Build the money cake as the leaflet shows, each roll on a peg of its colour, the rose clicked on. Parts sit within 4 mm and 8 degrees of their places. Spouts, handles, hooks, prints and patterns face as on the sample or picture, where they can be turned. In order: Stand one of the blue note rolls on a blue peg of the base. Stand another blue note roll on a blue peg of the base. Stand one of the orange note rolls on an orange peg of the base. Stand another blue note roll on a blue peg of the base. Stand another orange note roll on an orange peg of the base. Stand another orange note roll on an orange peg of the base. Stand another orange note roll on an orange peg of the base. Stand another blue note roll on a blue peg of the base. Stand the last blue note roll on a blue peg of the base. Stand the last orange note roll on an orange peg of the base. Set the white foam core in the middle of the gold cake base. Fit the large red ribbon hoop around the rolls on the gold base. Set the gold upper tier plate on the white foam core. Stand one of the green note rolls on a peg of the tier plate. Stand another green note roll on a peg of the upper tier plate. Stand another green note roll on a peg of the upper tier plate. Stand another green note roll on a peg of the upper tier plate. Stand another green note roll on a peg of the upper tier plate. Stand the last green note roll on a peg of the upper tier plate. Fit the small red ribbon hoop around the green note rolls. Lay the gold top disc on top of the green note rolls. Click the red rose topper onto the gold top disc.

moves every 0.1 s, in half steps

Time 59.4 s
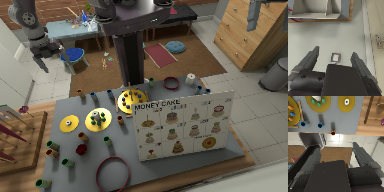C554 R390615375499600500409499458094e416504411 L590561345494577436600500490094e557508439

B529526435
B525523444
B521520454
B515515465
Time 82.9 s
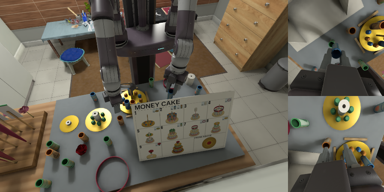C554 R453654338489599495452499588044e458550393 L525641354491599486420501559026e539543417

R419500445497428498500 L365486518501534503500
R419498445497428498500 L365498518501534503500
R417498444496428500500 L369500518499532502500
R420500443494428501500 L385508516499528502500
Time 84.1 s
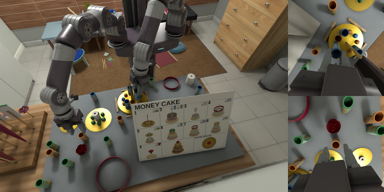C554 R414658310502598482401499487044e432570380 L486646358486599490443500582026e519550415

R502504501
hold
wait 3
R503496502
hold
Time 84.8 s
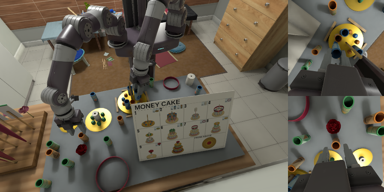C554 R415659310501598482401499487044e432571379 L486646358486599490443500582026e518550415

R503496502
hold
hold
R502506504 L502502504499508502500
R502514504 L504510505499514502500
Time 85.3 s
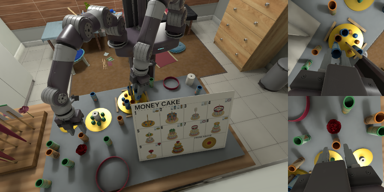C554 R415659310501598482401499487044e432571379 L486646358485598490445500584026e519550415

R501518506503500499500 L505526503
R500518504503500499497 L502544504
R501522503 L501554503
R501522503499500502497 L501558503
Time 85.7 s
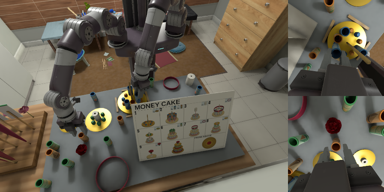C554 R415664310502599483401500487041e432574378 L486654358485598491448500586026e518554412

R501518503 L502550504497502501500
R501512503500500500497 L502540504
R502506501 L502524504
R502504501498500499497 L502514501500500500510
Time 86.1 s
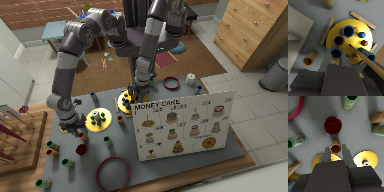C554 R415667310502599483401499487035e431576377 L486663358484598490449501586026e516559410

hold
R502498504500500500497
L502498504
R501496503500500500497
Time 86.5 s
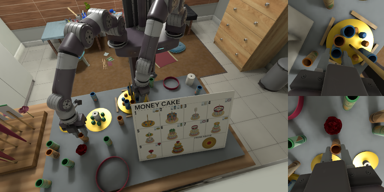C554 R415668310502599483401500487029e431576377 L486664358485598490449501586036e516560409

R501498503
R502496504 L502496501
R506492509499496502500 L504490500
R514482516501490503497 L509478496499498502500
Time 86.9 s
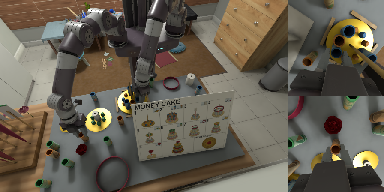C554 R415667311502599483401500486027e432575378 L486664358485598490449501586036e516559409

R533456534502474501496 L525460487497496505500
R556430558503458502508 L540446477496496507500
R578402583504442500500 L554452470495496509500
R592390599504430500500 L561470465492494509508
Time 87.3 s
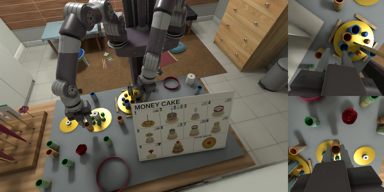C554 R425654322505599485409498459025e437559386 L494655353480597487447500585036e523554411

R598394605506424499500 L559494466492494509500
R599414606506422499500 L548514471495494509500
R599450606504422498500 L530522481497496505500
R596486604502424497500 L517520492
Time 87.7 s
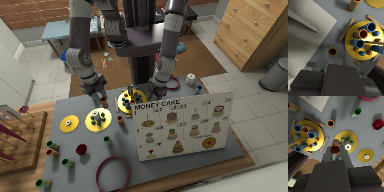C554 R445637344511599491444498417026e447540405 L504656347475595483444500583044e530556408

R583522591501434494500 L507512500497500501500
R567546574501448494500
R545544549500466496500
R524528526499482497500
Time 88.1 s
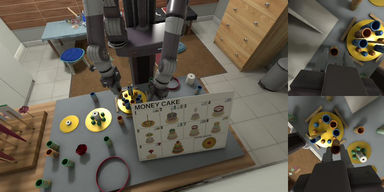C554 R459645359516599497479500402026e451539409 L504658347475595482444501583044e530557407

R510512511
R503502507500498500500
R501498503
hold
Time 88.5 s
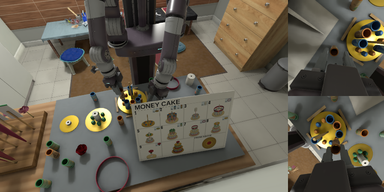C554 R460646360517599497483500401026e452539409 L504658347475595482444501583044e530557407

hold
hold
R501504503 L502506501
R502510504498500499500 L503514499
R502526504 L504518498
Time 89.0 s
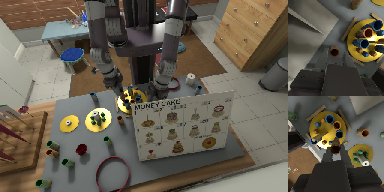C554 R460648360517599497483500401026e452540409 L505660347475595482444501583044e530558407

R502542504 L504520498502500501497
R502554501 L504522500502500501496
R502556501 L503522502500500500497
R501550503 L502518501
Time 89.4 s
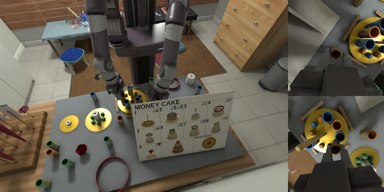C554 R461660360517598497483500401026e452546402 L505665346475595483444500583038e530561404

R501538503 L501512503500500500497
R500524504 L501508503
R501512503499500502510 L501506503500500500497
R501504503
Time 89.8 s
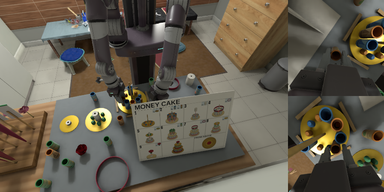C554 R461665360517599497483500401036e452549399 L505667346475595483444500583032e530563403

R502500501 L501498503498500499497
hold
L502498501500500500497
hold
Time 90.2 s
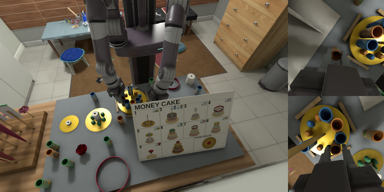C554 R461665360517599497483500401036e452549399 L505667346475595483444500583027e530563404

hold
R501490503e500490496 L501492503500500500497e500504500
R501478503 L500482504
R498458499500502500500 L496454510500504500500
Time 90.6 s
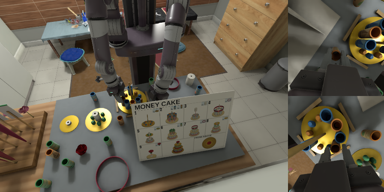C554 R461662360517599497483500401036e452547399 L505665346475595483444500583026e530562404

R491444492497506501500 L488430519500510500500
R473450476496516502500 L469408542501528498500
R452470459496528502508 L447402571501546498500
R428486437492542502500 L427418596501564498500
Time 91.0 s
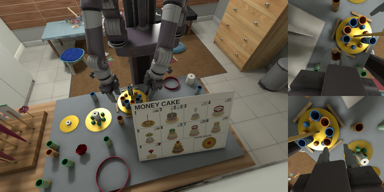C554 R455654355515599493472497404044e449543403 L499649354473596488460501592025e529550413

R410496421489552503500 L416442610503576499500
R400500410486556501500 L421476606502572501500
R398498407484558499500 L437502588502558504500
R398498407482558498500 L459518559502538504500
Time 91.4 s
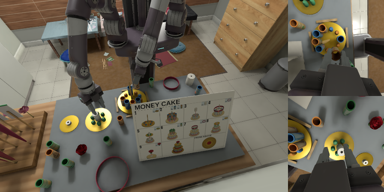C554 R435653337510597479437490423044e441548396 L482642375471596502507500600025e522544422

R398496407480558497500 L480520532501520503500
R398496407480558495500 L493514515501510503500
R397496408479558492500
R395496407479558489500
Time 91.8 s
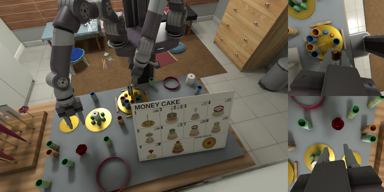C554 R411653314502593462409486462044e431558389 L479645378470595505517500598025e521546422

R395496407477556488500
R399496409476554485500
R405498413474550484500
R422504428478542486500
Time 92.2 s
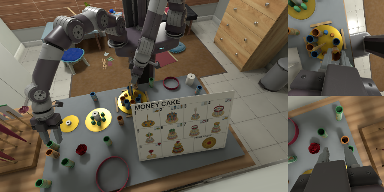C554 R390653295495586449400494500044e422573382 L479645378470595505517500599025e521546422

R439514446483532490500
R463518468488520493500
R483520485492510498500
R496510495
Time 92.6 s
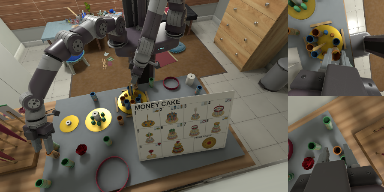C554 R383657289493583445401500512044e417585379 L479645378470595505517500599025e521546422

R502502501497500501500
R502496501
hold
hold
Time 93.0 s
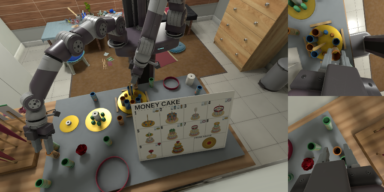C554 R383657288493583444401500512044e417586379 L479645378470595505517500599025e521546422

R502506504 L501504503
R502514504 L500510504
R502520504 L500526504
R501520503500502500497 L501542503
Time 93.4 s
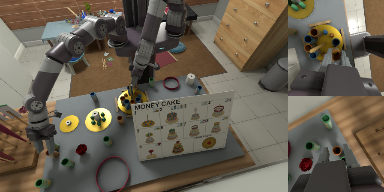C554 R383660288493583444401500512044e417588378 L479648379470595505517500598025e520547421

R501522503 L502554501
R502522501499500502497 L502556501
R502520504 L503550502
R502514504500500500497 L503540502
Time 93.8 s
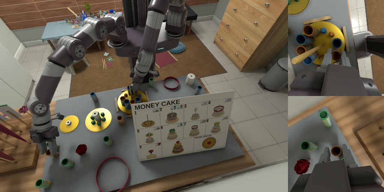C554 R383666288492582444401499513035e417591378 L479661379470595506517500598026e518554417

R502506504 L502526504
R501504503500500500497 L501514503498498499510
hold
R501498503500500500497 L502500501500500500500
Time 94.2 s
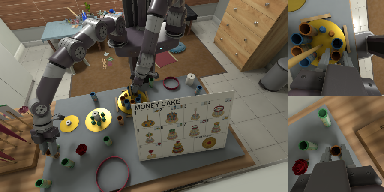C554 R383667288492583444401499513029e417593378 L479664379470595505517500599035e517556415

hold
R502496504500500500497
hold
R502496504 L501496503
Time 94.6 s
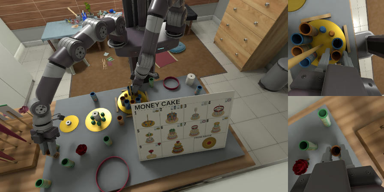C554 R383667289492583444401500513028e417593378 L479664378470595505517500599035e517556415

R507492504 L505488503500498500500
R515482507500502500500 L511478502501492498508
R534458514500506500500 L525462501506478494500
R556430520502508501500 L544450501508464491500
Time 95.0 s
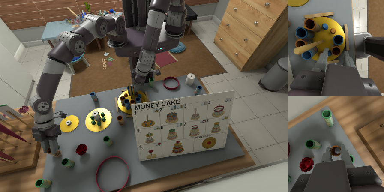C554 R388662290491583445401500516028e419586378 L483658378472596505506497600043e519553417

R584404531503512499500 L567458501511446486500
R608390543503514499500 L583478502513428482500
R624384551503518499500 L596492500515416479500
R631388555506520499500 L602498499514410478500
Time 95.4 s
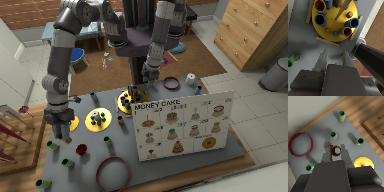C554 R410639299485583446404500527028e433559386 L500654379482598502454490588043e525546420

R629404558506520499500 L604500498510408480500
R624426565503520499500 L606500500505406480500
R623456571503520499500 L606498500504404479500
R617478577503520499500 L605498501501406479500
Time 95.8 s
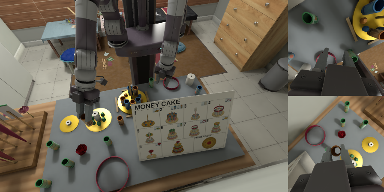C554 R436626313478584450408499540028e450543399 L522654378496600499408497538043e533543421

R614492582503520499500 L606500500497406482500
R611498587502520501500 L606500500493406481500
R607498594500518500500 L605500501490406482500
R602498601500520500500 L605498501487406483500
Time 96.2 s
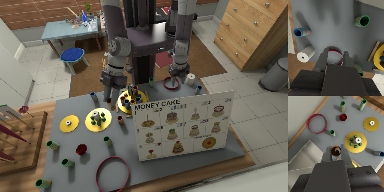C554 R459626331471583453415500552028e461538412 L544654379510599496405508471043e540542422

R599500606500520500500 L603498500483406485500
R594502607502520501500 L604498498481408486500
R587506607502518501500 L600498498478412486500
R578516602500518500500 L592498500478418486500
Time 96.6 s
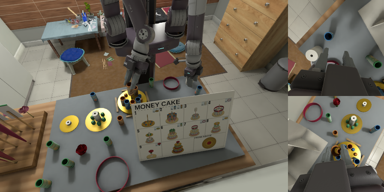C554 R477627353464583457423499563028e468536423 L565654379523597493443507418043e547542423

R562540583500514500500 L573506500480434490500
R546564563500510500500 L554516500484452492500
R526576537500506500500 L533522499490470494500
R512574519500504500500 L514520499495486497500
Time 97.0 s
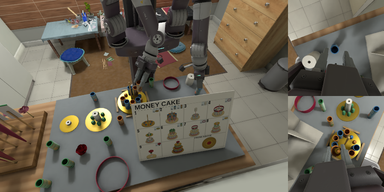C554 R486640364461582458427500568028e476541423 L576658379530595492471501404043e551546422

R504554509 L504512500497494498500
R500528504
R498510503501500498500
R498502503
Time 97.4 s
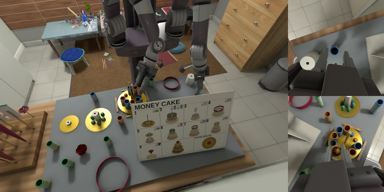C554 R486646365461582459427500569028e479545420 L576659379530595491473500404043e552547422

hold
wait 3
R497500501
hold
hold
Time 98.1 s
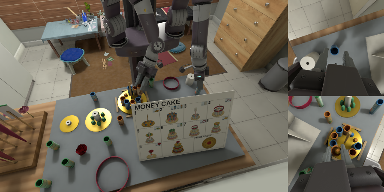C554 R486646365461582459427500569028e479545420 L576659378531595491473500404043e552547422

hold
R498502499498496499500 L503500502
R499510497498492499500 L506502501500502500500
R499526497498492499500 L508508502
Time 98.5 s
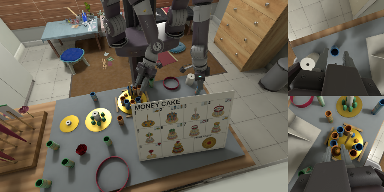C554 R486648364463582457425500566028e479545420 L577660379530595491472500404043e552547422

R499540497 L508514502500502500497
R497552501500500500500 L506518501500500500496
R499556502 L503520502
R498552503 L501520503500500500497
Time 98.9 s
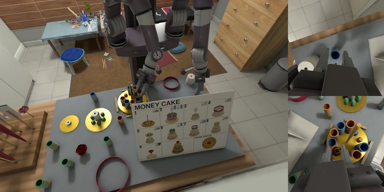C554 R486659364463582457425500566028e483552416 L578664379530595491472500404036e553550420

R500540504 L501518503
R499524502 L499512502500500500497
R499514502500500500508 L499506502
L499502502500500500497
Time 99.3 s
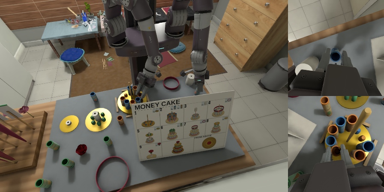C554 R486664364463582457425500566027e485557414 L578667379530595491472500404030e554552418

hold
L499498502500500500497
hold
hold
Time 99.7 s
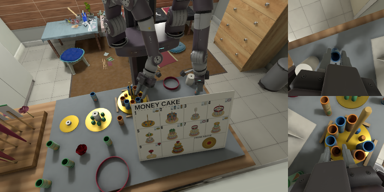C554 R486664364463582457425500566036e485557414 L578667379530595492472500404029e554553418

hold
R499492502 L499498502500500500497
R499482502 L499496502500500500496
R499458502 L499492502500500500508
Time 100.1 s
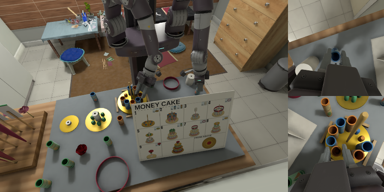C554 R486663364463582457425500566036e484555415 L578667379530595492472501404027e554552418

R499434502 L497486501
R496408502500498500500 L493480500500502500508
R492394502503496499500 L483478501500506500500
R482392503507494500500 L458474500500514500500
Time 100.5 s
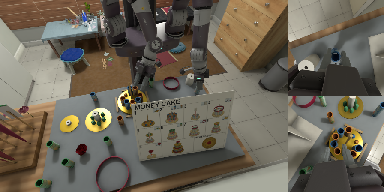C554 R485642364465583457423500564036e477544422 L576663379530595491469501405027e553550420

R469402504512488503500 L431474497501522503500
R450426505517480503500 L400474495502532504500
R437454506521474504508 L377474494504540505500
R429478508524470503500 L365474494504546505500
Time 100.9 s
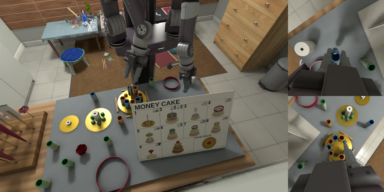C554 R474629365469588463414491550044e465534430 L554657377525596486446502416027e543545423

R425492508527466502500 L360474494501548506500
R425498508525464501500 L359474496500546504500
R425500508523464500500 L358474495501546503500
R425500508522464499500 L359476496501548503500
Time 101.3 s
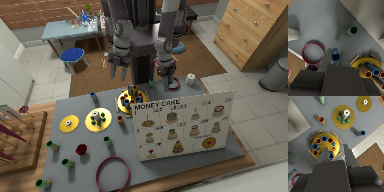C554 R458629366478593472404484524044e458530432 L525652374518596479421501438027e530543427

R425500508522464499500 L360476494499548502500
R425498510523462498500 L363476493497546501500
R426500509521462496500 L368476494497544501500
R425504508519462495500 L385480495497538501500
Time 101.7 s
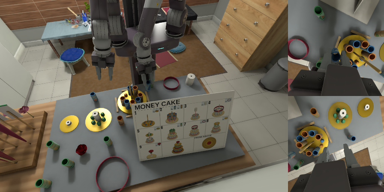C554 R442629368486597482401485494044e453528431 L497647372511596473406501467027e519543429

R425512508518462494500 L412484498497530501500
R426532509518462494500e464504447 L444490499497520501500e485506502
R426558509517460496500e476504459 L472494499e487500499
R429584508515462495500 L491498499499504502500
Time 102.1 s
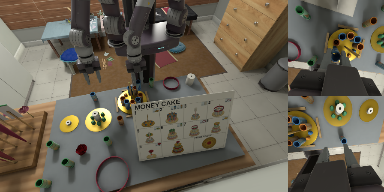C554 R428636369494599491405491469044e445530422 L486645372508595470403501478027e513544430

R434602508514466492500
R448598508510472495500
R463582507507480497500
R480552506503488499500
